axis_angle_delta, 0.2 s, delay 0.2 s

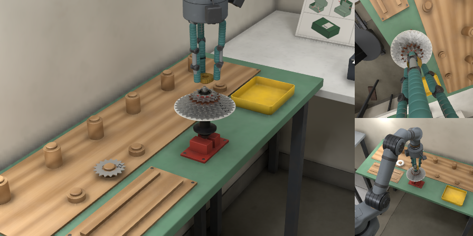R 620 -99 200, 0 1 -100, 95 30 1, 38. Base. Camera -37 982 775, 50 -72 -48, -83 -55 -3

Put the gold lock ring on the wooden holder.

position: -0.2 -6.2 1.3; rotation: -0.04 -0.02 -1.00 2.9; gripper: 3.3
